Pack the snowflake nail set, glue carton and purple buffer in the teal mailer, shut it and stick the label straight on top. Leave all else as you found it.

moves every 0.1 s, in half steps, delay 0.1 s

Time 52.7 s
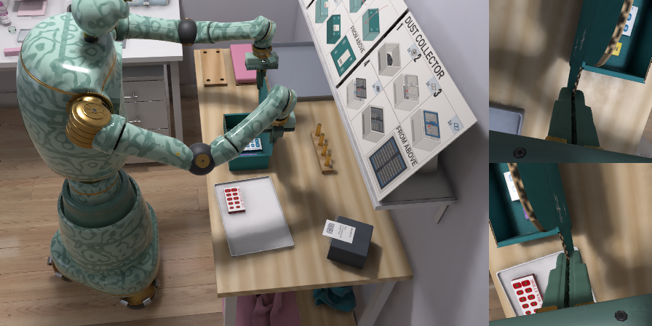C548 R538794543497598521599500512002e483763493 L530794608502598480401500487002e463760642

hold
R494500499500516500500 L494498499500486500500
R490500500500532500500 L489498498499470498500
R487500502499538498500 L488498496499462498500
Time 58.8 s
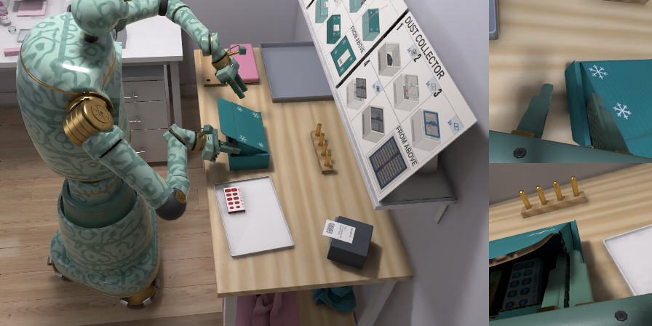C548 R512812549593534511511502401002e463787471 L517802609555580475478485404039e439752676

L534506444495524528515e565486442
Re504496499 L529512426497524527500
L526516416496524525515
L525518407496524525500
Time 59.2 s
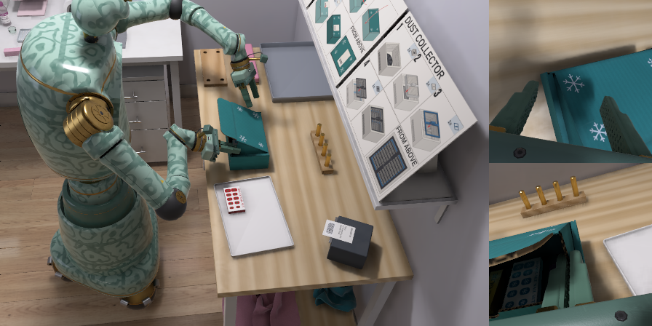C548 R512812549593534511511502401002e463787471 L525804598532588464466475409069e453750665

L524520405497524527516
L525520404497524527500
L523518411496522522500
L513512442498514514500
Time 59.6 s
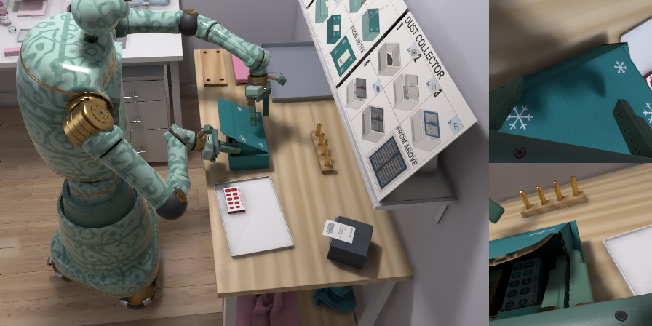C548 R512812549593534511511502401002e463787471 L531808578507590457456464418100e466752640

L504504478
hold
hold
hold
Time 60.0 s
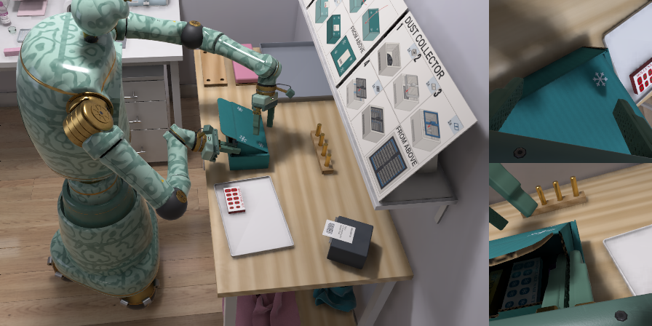C548 R512812549593534511511502401002e463787471 L532809570498590456453460421100e469752627

hold
L500500503
hold
L500500500
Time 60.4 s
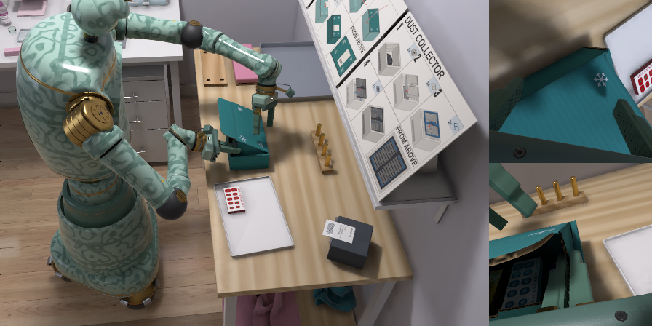C548 R512812549593534511511502401002e463787471 L533809570499590456453460421100e469752627

hold
hold
hold
L497516500498500501500
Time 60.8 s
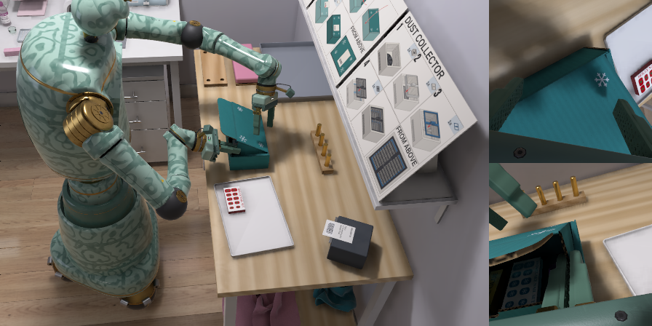C548 R512812549593534511511502401002e463787471 L533809571499590456453460421100e469752627

L493532500497500502500
L493532500494500502500
R499500498500500500515 L496520501496498501500
hold
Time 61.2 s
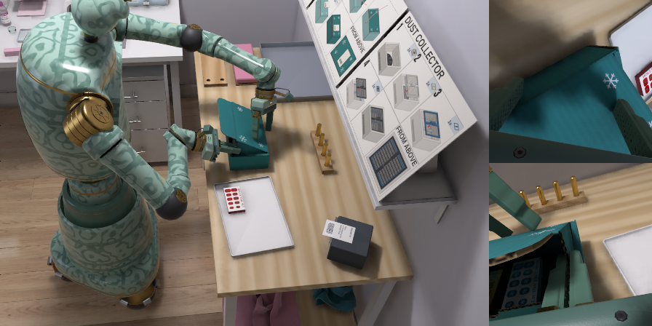C548 R512812549593534511511502401002e463787471 L532815570498588453454457422100e468756627

R500500500 L497506500
L498504501500500500500
R496498501
R475488496
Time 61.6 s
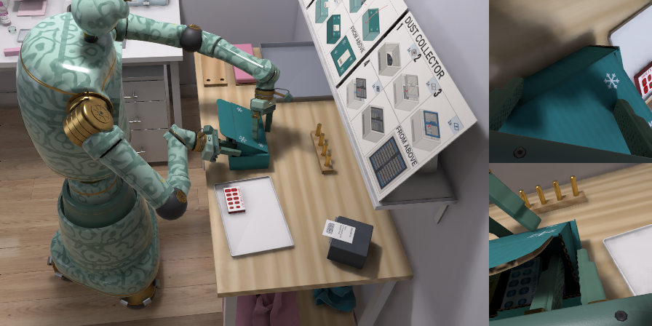C548 R512813549593534511511502401017e463787471 L531815570497587452455456423100e468757627

R456478487500500503500
R455476463498500511500e480500465
R464476442495502521500e484486450
R475466444495502528500e490482455
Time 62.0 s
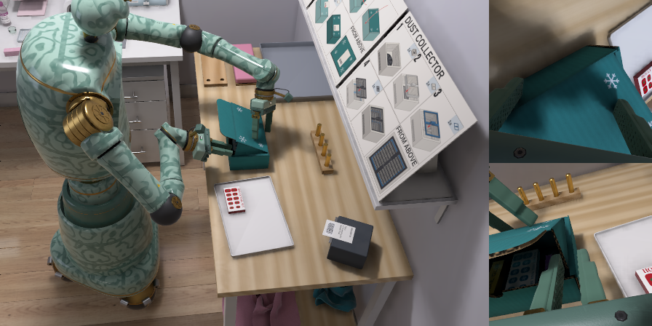C548 R504809543591540511511501401017e460788467 L531815570498587452455456423100e468757627

R482454461496502532500e498488477
R485442486495502535500e508502514 L498504501504500499500
R486436505495502535500e513516547 L497506502506498501500
R485442520496500532500e514530578 L497506502506496501500
